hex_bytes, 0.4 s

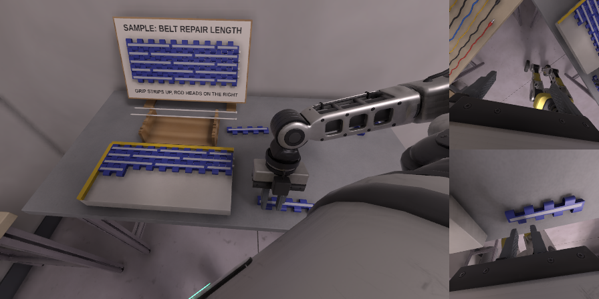R 116 442 184, -3 95 -31, 100 0 -9, 26. L -376 112 -38, 0 100 0, 85 0 53, 110. Base. Head -32 51. Camera 483, 0 78 63, 100 0 0

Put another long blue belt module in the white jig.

8407FF8D1800800800C3F800800800800800800000800800800800800
